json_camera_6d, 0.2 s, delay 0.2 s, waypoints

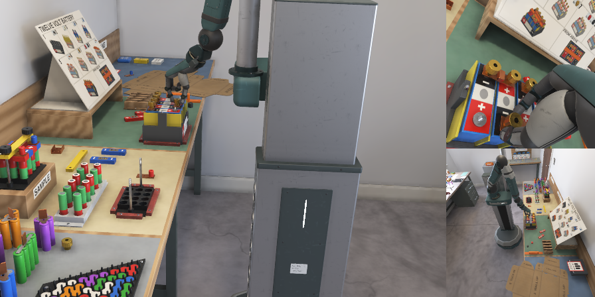R -150 -162 1666, -3 92 38, -88 -20 43, 12, tips 17 27 125, 16 65 126, 6 44 72. Base. Camera 1431, 4 -93 -37
{"arm": {"position": [-0.150, -0.162, 1.666], "rotation": [-0.479, 0.321, -0.817, -0.877, -0.205, 0.434], "gripper": 0.012, "thumb": [0.017, 0.027, 0.125], "index": [0.016, 0.065, 0.126], "middle": [0.006, 0.044, 0.072]}, "base": [0.000, 0.000, 0.000]}

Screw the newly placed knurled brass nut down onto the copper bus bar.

{"arm": {"position": [-0.150, -0.161, 1.666], "rotation": [-0.482, 0.317, -0.817, -0.876, -0.207, 0.437], "gripper": 0.002, "thumb": [0.001, 0.036, 0.124], "index": [0.030, 0.058, 0.125], "middle": [0.006, 0.044, 0.071]}, "base": [0.000, 0.000, 0.000]}
